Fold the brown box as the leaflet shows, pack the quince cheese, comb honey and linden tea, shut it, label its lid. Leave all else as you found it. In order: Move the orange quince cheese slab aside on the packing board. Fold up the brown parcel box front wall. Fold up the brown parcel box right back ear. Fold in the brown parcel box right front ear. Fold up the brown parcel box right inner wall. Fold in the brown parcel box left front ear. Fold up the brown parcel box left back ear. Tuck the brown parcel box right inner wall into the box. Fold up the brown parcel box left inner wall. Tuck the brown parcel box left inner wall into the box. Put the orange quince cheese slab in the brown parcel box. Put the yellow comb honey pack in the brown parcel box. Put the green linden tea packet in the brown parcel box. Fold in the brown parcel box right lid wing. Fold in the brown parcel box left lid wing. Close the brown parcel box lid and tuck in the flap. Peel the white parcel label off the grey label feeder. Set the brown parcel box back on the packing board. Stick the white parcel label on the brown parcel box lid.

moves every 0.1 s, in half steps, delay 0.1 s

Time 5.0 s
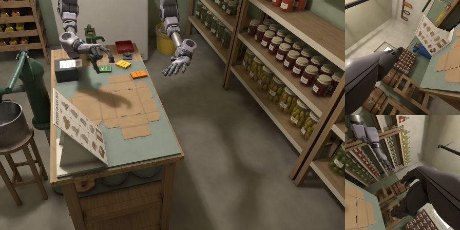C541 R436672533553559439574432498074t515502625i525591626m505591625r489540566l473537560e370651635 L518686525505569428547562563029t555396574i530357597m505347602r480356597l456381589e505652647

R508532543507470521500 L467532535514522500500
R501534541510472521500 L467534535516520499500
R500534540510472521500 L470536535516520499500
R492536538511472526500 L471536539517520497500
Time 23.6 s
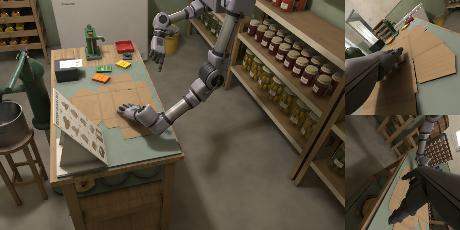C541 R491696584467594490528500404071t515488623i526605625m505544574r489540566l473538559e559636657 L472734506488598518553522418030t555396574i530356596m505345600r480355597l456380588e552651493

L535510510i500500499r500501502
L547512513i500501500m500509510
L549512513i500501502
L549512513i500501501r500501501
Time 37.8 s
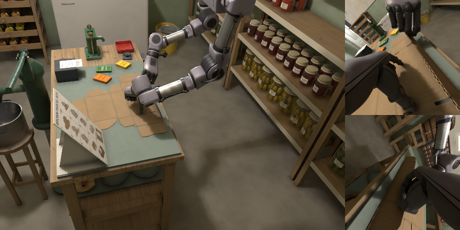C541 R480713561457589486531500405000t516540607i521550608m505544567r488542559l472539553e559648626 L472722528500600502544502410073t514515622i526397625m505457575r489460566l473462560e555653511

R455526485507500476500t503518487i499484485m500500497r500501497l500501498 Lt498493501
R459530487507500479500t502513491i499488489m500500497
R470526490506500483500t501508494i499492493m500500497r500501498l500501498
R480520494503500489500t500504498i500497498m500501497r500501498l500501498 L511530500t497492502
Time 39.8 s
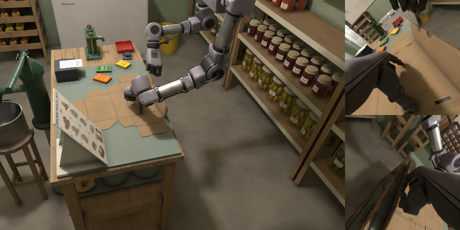C541 R491702565484599502530507405000t514539606i521550607m505544566r488542558l473539553e557649625 L472722528499600501544501410073t515514622i526397625m505457575r489460566l473462560e555653511

hold
R503502503t501501501i500499501
Rt501503501
Ri500498500
Rt500503500
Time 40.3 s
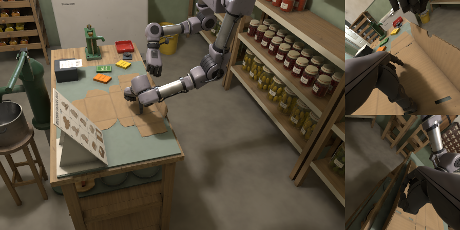C541 R491703565484599502530507405000t515539608i521552610m505543574r489540566l473538560e556649626 L472722528500600501544501410073t515514621i526397625m505457575r489460566l473462560e555653511

Rt501504497i500495497m500500499r500500499l500500499 Lt495493502
Rt503514491i499486490m500500497r500500497l500500497
Rt505521485i499480483
Rt503517489i499484487m500500497r500500497l500500498
Rt503510494i499490493m500500497r500500497l500500498
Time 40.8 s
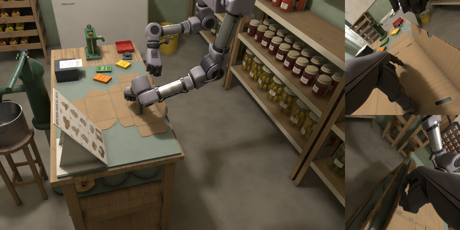C541 R491703565484599502530507405000t514542606i521549608m505544572r489540563l473538557e556649626 L472722528499600502544502410073t515515622i526398625m505457575r489460566l473462560e555653511

Rt503505497i500496496m500500497r500500497l500500498
Rt502499500i500501500m500500497r500500497l500500498
Rt502497501i500503501m500500497r500501497l500501498 Lt496492501
Rm500500497l500501498
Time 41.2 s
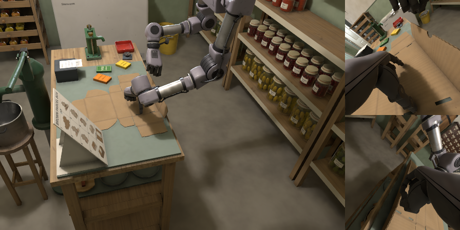C541 R491703565484599502530507405000t513542606i521549608m505544568r489540560l473538555e556649626 L472722528499600502544502410073t515515622i526398625m505457575r489460566l473462560e555653511

Rm500501499r500501499l500501499
Rt501505497i499495497m500500501r500500501l500500501
Rt503514491i499487490r500500502l500500501 Lt496492502
Rt505521485i499481483m500500499r500501500l500501500
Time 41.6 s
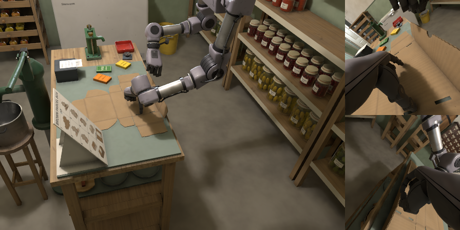C541 R491703565484599502530507405000t514541606i521550608m505544566r488541558l473539554e556649626 L472722528499600501544501410073t515514622i526397625m505457575r489460566l473462560e555653511

Rt504518488i499484487m500500497r500501497l500501498
Rt504511493i499490492
Rt503501501i500500501m500500497r500501498l500501498 Lt496492501
Rt502492506i501508506m500500497r500501498l500501498
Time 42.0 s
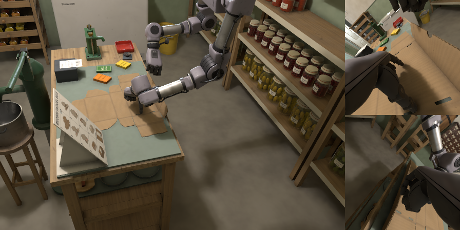C541 R491703565484599502530507405000t512549601i521543603m505544564r488542556l472540552e556649626 L472722528499600502544502410073t515515622i526398625m505457575r489460566l473462560e555653511

Rt502492505i501508505m500501499r500501499
Rt502493503m500500503r500499502l500499501 Lt496492502
Rm500500504r500498504l500498503
Rt501499500i500500499m500500504r500499504
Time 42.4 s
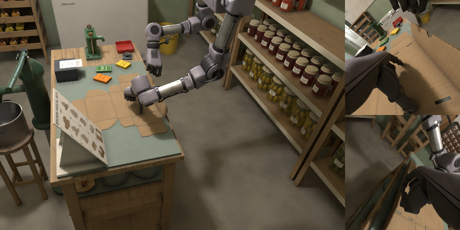C541 R491703565484599502530507405000t513541606i521552609m505544564r488542556l472540551e556649626 L472722528499600502544502410073t515515621i526397625m505457575r489460566l473462560e555653511

Rt502511494i499490493m500500503r500499503l500499502
Rt505520488i499482486m500500501r500500501
Rt505522486i499480484m500500498r500501498l500501499 Lt496492501
Rt504516490i499485489m500500497r500501497l500501498
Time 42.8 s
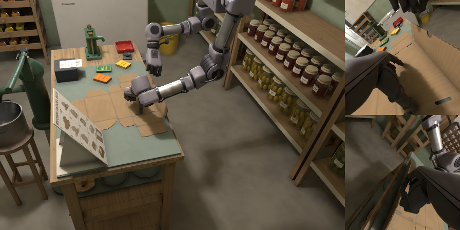C541 R491703565484599502530507405000t512545604i521548606m505544567r488541560l473539554e556649626 L472722528499600502544502410073t515515622i526398625m505457575r489460566l473462560e555653511

R503508503496500504500t503500501i500500501m500500497
R501518504490498513500t501488507i501513509m500500499
R503524506487496518500m500500504r500499503l500499503
R503526506487494521500m500499507r500498506l500499505
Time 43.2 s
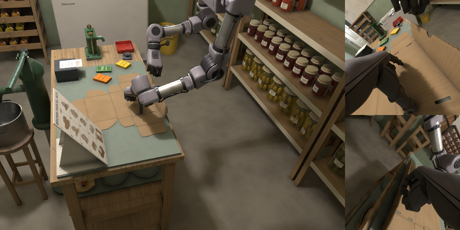C541 R491705565479598497531504405000t511548603i521546606m505544564r488542557l472539552e558648627 L472722528499600501544501410073t515514622i526397625m505457575r489460566l473462560e555653511

R496532504487496518500t501493503
R484544498490498513500t501497501i500501500m500500502r500500502l500500501
R473534493t502510494i499489492
R466516488500500503500t505518491i499481485m500500498r500501498l500500498
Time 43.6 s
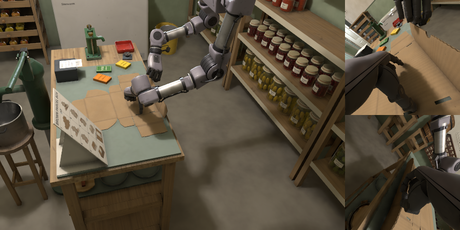C541 R488711565468594489533500405000t512542604i521552609m505543570r489541562l473539556e560647629 L472722528499600501544502410073t514515621i526397625m505457575r489460566l473462560e555653511

R455504482499500504500t506521487i499480483m500500497r500500497l500500498 Lt497493502
R448502481499500507500t504514492i499488490m500500497r500500497l500500498
R447512480500500503500t501489506i501511507m500500497r500501497l500501498
R449524480501500493500t500487507m500501498r500501499
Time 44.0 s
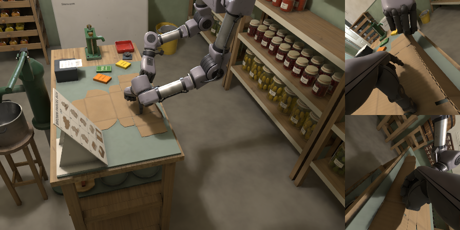C541 R478713561465593488533500405000t512552601i521541601m505543567r488541559l473539554e553650626 L472722528499600502544502410073t514515621i526398625m505457575r489460566l473462560e555653511

R458534485504500487500i501511507m500500503r500500503l500500502 Lt497492502
R468538490506500483500t500492504i500506503r500499503
R480530494506500486500m500500502
R486524497t502503500i500497498 Lt498493501
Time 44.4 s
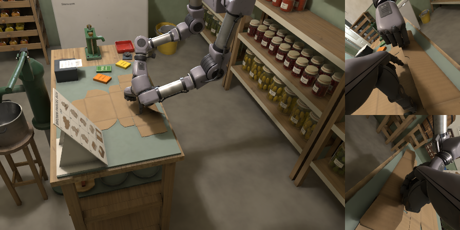C541 R471718558474596490533499405000t512548601i521547605m505543569r489541561l473539555e541653620 L472722528499600502545502410072t514515622i526398625m505457575r489460566l473462560e555653511

Rt504511495i499489492m500500498r500500499l500500499
Rt506515492i499486489m500500497r500501497l500500498
Rt503500503i500500502m500500497
Rt502491508i501510508m500500501r500500501l500500501 Lt499492502
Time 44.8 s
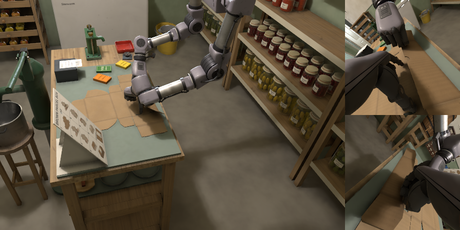C541 R471718559474596492532501405000t512551600i521541602m505544567r488542559l473539554e540653620 L472722528499600502545502411073t514515621i526398625m505457575r489460566l473462560e555653511

Ri501509507m500500505r500499504l500499503
R489522494t502493507m500500506r500499505l500499504
Rt503499504i500502502m500500503l500499502
Ri500501502r500500501
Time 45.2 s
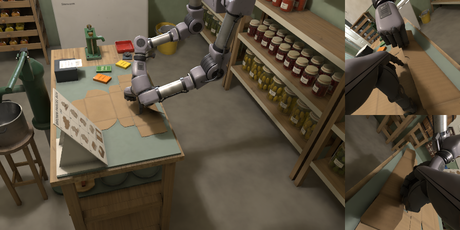C541 R471718559474596491532500405000t512549601i521544604m505543571r489541563l473538557e540653620 L471722528499600502545502410073t514515621i526398625m505457575r489460566l473462560e555653511

Rt503499505m500500499r500500499l500500499
Rt504498505i500502503
Rt503497506i500503504 Lt500493501
Rt503496506i500504504m500500501r500500501
Rt503495506i500505504m500500502l500500501 Lt500492502
Rt503494507m500500503r500500502l500500502 Lt500493502
Rt503495506
Ri500504504 Lt500492502
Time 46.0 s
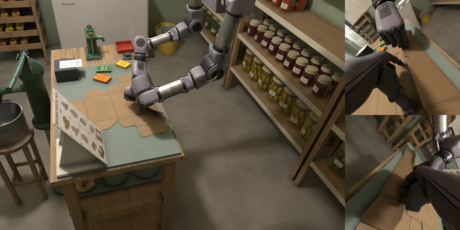C541 R471718559474596491532500405000t512550601i521544605m505543572r489541564l473538558e540653620 L471722528499600502544502410073t514516621i526398626m505457575r489460566l473462560e555653511

Rt503496506
hold
Rt503495506
hold
hold
Lt501492502
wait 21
Lt501493502
hold
hold
hold
hold
hold
hold
hold
hold
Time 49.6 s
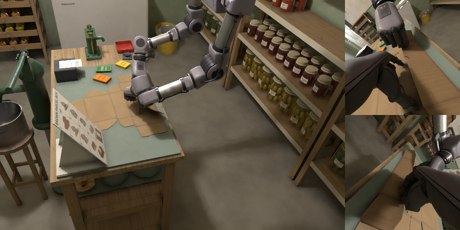C541 R471718559475596491532500405000t512550602i521544605m505543572r489541565l473538559e540653620 L471722528498600502544502410072t515515622i526398625m505457575r489460566l473462560e555653511

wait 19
Lt502493501
hold
Ri500505504
Lt502492502
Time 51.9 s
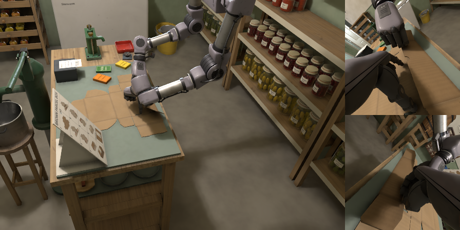C541 R471718559474596491532500405000t512550602i521544605m505543572r489541565l473538559e540653620 L471722528499600501544502410073t515515621i526398625m505457575r489460566l473462560e555653511

Ri500504504
hold
hold
Ri500505504
hold
hold
Ri500504504 Lt501492502
hold
hold
Ri500505504
hold
hold
Ri500504504
hold
hold
Ri500505504
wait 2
R490526496i500504504
R490532496
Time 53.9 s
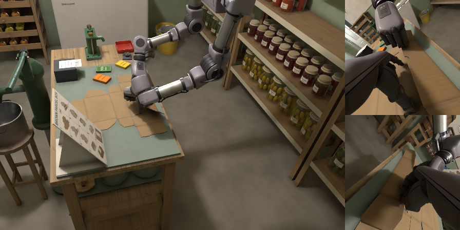C541 R471718558474596491532500405000t512550602i521544605m505543572r489541565l473538559e540653620 L471722528499600501544502410073t515515622i526398625m505457575r489460566l473462560e555653511

R490536496
R500500497500500500500t503496506
R499498499501500499500t503497505i500503503
Rt503494506i500505504
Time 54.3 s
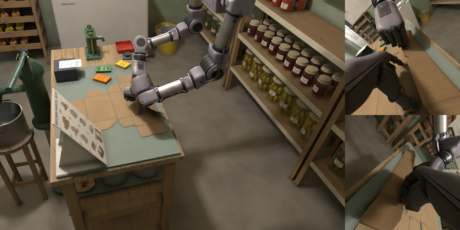C541 R471717558473596491532500405000t512549603i521545607m505543573r489541565l473538559e540653620 L471722528499600501544502410072t515515622i526397625m505457575r489460566l473462560e555653511

hold
Rm500500501r500499501
Rl500500501
Rr500500501
hold
L517534500
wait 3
